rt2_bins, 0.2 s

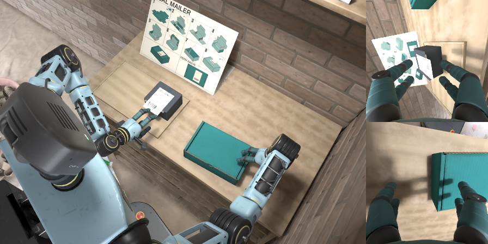R 567 -156 896, -8 19 -98, -34 92 20, 112, tips 18 -66 131, 19 66 131, -19 66 131, -19 -66 131. L 354 232 928, 83 22 -50, -52 4 -85, 50, tips 18 31 131, 19 -34 131, -19 -35 131, -19 33 131. Base. Camera 117 -311 1989, 28 38 -88, 79 -61 -1

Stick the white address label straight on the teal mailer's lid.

0 128 128 128 128 128 128 0 128 128 128 128 128 128 128 128 128 128 128 128 128 142 127 116 117 138 161 128 126 128 128 129 128 128 130 128 128 126 128 128 128 128
